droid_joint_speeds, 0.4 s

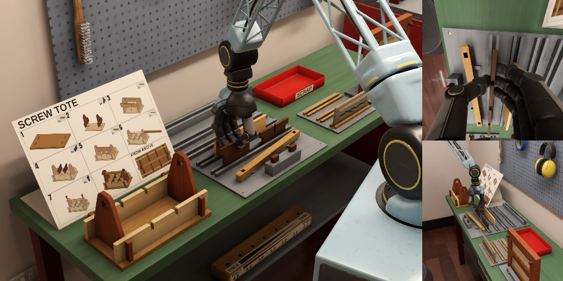R joints 32 49 0 99 1 32 -18, 641 -363 64, 0 0 -100, 97 -25 0, 1, tips 0 -13 175, 30 12 178, 0 11 177, -30 11 178. Torso joints 601. Camera -74 1000 1043, 43 -73 -54, -86 -50 0

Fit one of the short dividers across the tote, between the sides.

[-0.01, -0.33, 0.02, 0.06, -0.02, 0.26, -0.04, 1.00, 0.000, 0.000, 0.000, 0.000, 0.000, 0.000, 0.000, 0.000, 0.000, 0.000, 0.000, 0.000, 0.000]
